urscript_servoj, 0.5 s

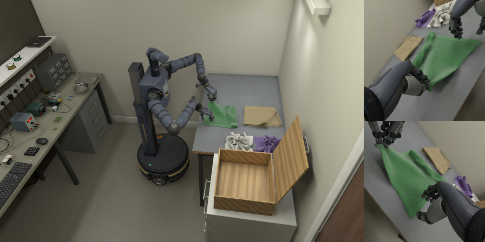R joints 79 52 -85 128 51 -71 61, 471 -124 59, 0 0 -100, 94 35 0, 39, tips 15 20 124, 21 74 125, 3 73 125, -13 74 122, -28 76 109. L joints 90 47 -92 125 57 -67 60, 484 94 84, 0 0 -100, -91 42 0, 0, tips 15 -38 125, 22 -52 126, 4 -54 126, -13 -47 122, -27 -49 109. Torso joints 589. Base. Camera 672 -1756 1517, -18 72 -67, 98 19 -7
servoj([1.3833, 0.9012, -1.4873, 2.2419, 0.8869, -1.2473, 1.0675]) # right
rq_move(152) # right
set_thumb([0.015, 0.020, 0.124]) # right
set_index([0.021, 0.074, 0.125]) # right
set_middle([0.003, 0.073, 0.125]) # right
set_ring([-0.013, 0.074, 0.122]) # right
set_little([-0.028, 0.076, 0.109]) # right
servoj([1.5662, 0.8129, -1.6036, 2.1737, 0.9997, -1.1728, 1.0439]) # left
rq_move(255) # left
set_thumb([0.015, -0.038, 0.125]) # left
set_index([0.022, -0.052, 0.126]) # left
set_middle([0.004, -0.054, 0.126]) # left
set_ring([-0.013, -0.047, 0.122]) # left
set_little([-0.027, -0.049, 0.109]) # left
set_torso([0.589])
set_base([0.000, 0.000, 0.0000])

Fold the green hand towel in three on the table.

servoj([1.3014, 0.8815, -1.5244, 2.2283, 0.7714, -1.2145, 1.1027]) # right
rq_move(153) # right
set_index([0.022, 0.074, 0.126]) # right
set_middle([0.003, 0.072, 0.125]) # right
set_ring([-0.013, 0.073, 0.122]) # right
set_little([-0.027, 0.075, 0.109]) # right
servoj([1.5356, 0.8128, -1.6171, 2.1767, 0.9565, -1.1608, 1.0574]) # left
set_thumb([0.021, -0.079, 0.102]) # left
set_index([0.018, -0.028, 0.114]) # left
set_middle([0.005, -0.040, 0.119]) # left
set_ring([-0.013, -0.048, 0.122]) # left
set_little([-0.028, -0.048, 0.109]) # left
set_base([0.000, 0.000, -0.0001])
